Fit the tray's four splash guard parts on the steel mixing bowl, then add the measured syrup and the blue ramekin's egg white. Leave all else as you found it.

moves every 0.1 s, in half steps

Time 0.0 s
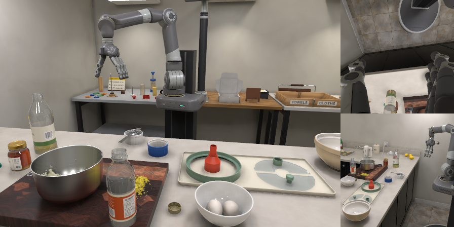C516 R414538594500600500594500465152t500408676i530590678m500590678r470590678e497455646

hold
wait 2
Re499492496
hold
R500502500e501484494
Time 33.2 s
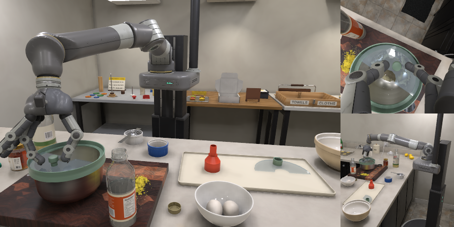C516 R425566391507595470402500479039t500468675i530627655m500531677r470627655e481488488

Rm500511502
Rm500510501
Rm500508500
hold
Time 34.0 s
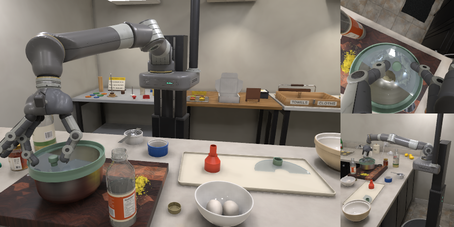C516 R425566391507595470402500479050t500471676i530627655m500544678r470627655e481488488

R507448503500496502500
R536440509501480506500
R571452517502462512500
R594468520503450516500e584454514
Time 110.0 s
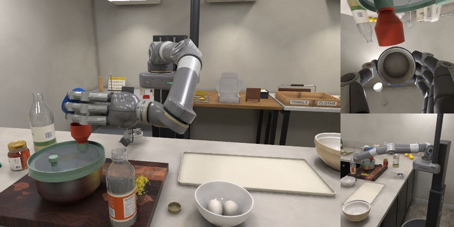C516 R439539415403497524478479405082t500445676i530543678m500550678r470541678e518506491

hold
hold
hold
hold
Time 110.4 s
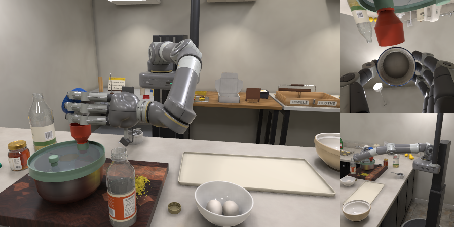C516 R439539415403497524478479405082t500445676i530543678m500550678r470541678e518506491

hold
hold
hold
hold
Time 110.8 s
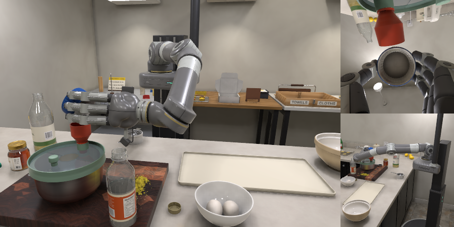C516 R439539415403497524478479405082t500445676i530543678m500550678r470541678e518506491

hold
hold
hold
hold
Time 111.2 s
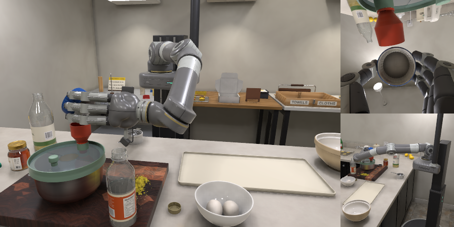C516 R439539415403497524478479405082t500445676i530543678m500550678r470541678e518506491

hold
R492494502493500483500
R483492505487500464500
R478486511482500452500e496388511
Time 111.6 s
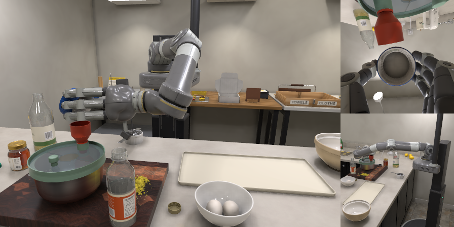C516 R437539416404516523473477406082t500445676i530543678m500550678r470541678e517496491

R474490511479500445500e487380519
R473492509476500440500e466370525
R472492512475500438500
R468492514477500437500
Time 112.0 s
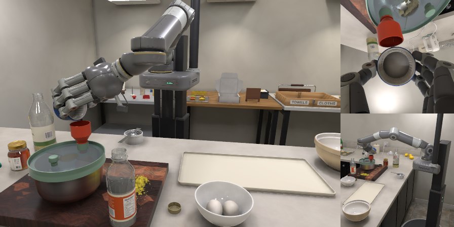C516 R431538418421559517462476411082t500445676i530543678m500550678r470541678e510470496

R470492512477500437500
R472494512475500438500
R472492512475500438500
R474488511477500437500
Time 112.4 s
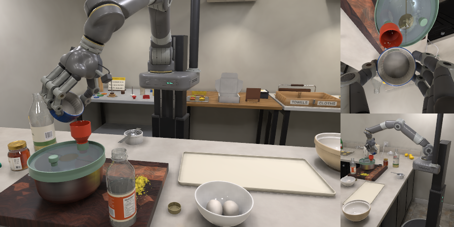C516 R426538420457590504452481414082t500445676i530543678m500550678r470541678e490449505

R476486511478498439500
R486486523481492447500
R503488544485484456500
R526496568489474467500
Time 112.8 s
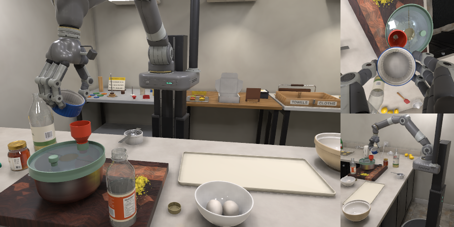C516 R425536427493599490454488412082t500445676i530543678m500550678r470541678e472438517

R542508588495466474500
R556528587498464480500
R564548575498466482500
R569562562501468484500
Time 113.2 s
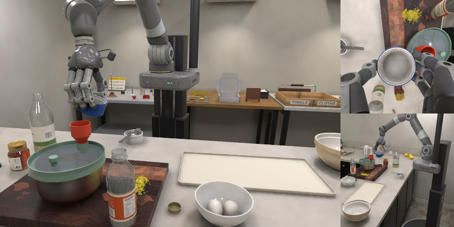C516 R439543444511599487477490403082t500445676i530543678m500550678r470541678e468428531

R570564554503470485500
R569566552503472485500
R569566552503472485500
R572566553505472485500
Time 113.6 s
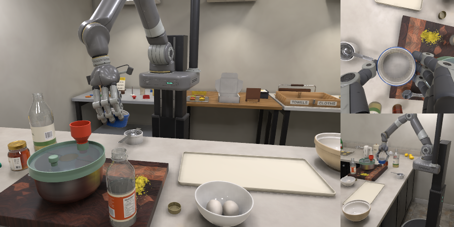C516 R453556454522597492496493400082t500445676i530543678m500550678r470541678e465428532

R571564551505472485500
R571564549505472485500
R569564550506472487500
R569564552506472487500
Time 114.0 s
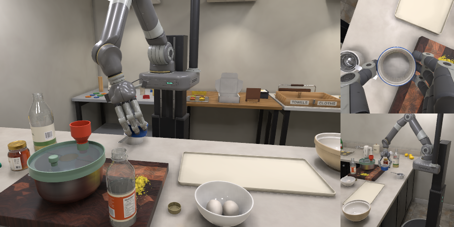C516 R469571466533594502517496402082t500445676i530543678m500550678r470541678e462431528

R571564551507472486500
R573564549508472488500
R570566547508474488500m500485497r500493499
R550570535506482491500
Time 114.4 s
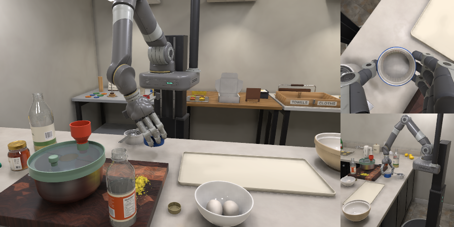C516 R486588478541590516539499408082t500445676i530543678m500550678r470541678e459440520

R526570519503490495500
R510556508502496498500
R503538504
R500518500
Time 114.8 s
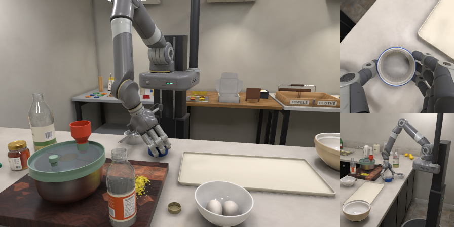C516 R489599480542589519542500409082t500445676i530543678m500550677r470541678e456449512

hold
hold
hold
Rt500511499i500495499m500491499r500496499
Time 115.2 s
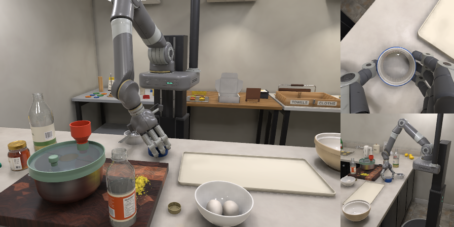C516 R489599480541589518541500409082t500445676i530543678m500550677r470541678e456449512

Rt500502500i500499500m500498500r500499500
Rt500499500i500501500m500501500r500501500
Rt500498500i500503500m500503500r500503500
Rt500497500i500504500m500504500r500504500
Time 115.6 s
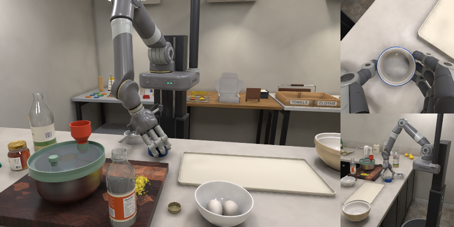C516 R488599480541589518541500409087t500442676i530545678m500552678r470543678e456449512

Rt500494500i500509500m500506500r500509500
Rt500486500i500519500m500513500r500521500
Rt500489500i500517500r500519500
Rt500495500r500513500
